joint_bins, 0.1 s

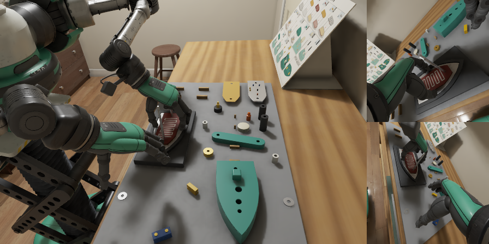R joints 104 81 -95 129 91 -53 0, 427 -196 95, 0 0 -100, 68 74 0, 96, tips 15 -12 123, 21 106 124, 4 106 125, -13 107 122, -28 104 102. L joints 104 29 -103 121 52 -84 95, 449 10 45, 1 6 -100, -100 1 -1, 61, tips 16 -9 125, 23 -84 125, 6 -85 125, -10 -42 58, -22 -41 53. Torso joints 229. Base. Camera 615 -492 442, -19 78 -60, 98 18 -9

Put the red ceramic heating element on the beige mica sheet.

128 128 128 128 128 128 128 255 128 128 128 128 128 128 128 128 128 128 128 128 128 128 128 132 128 127 128 132 129 128 174 128 128 128 128 128 128 128 128 128 128 128 128 128 128 128 128 128 128 128
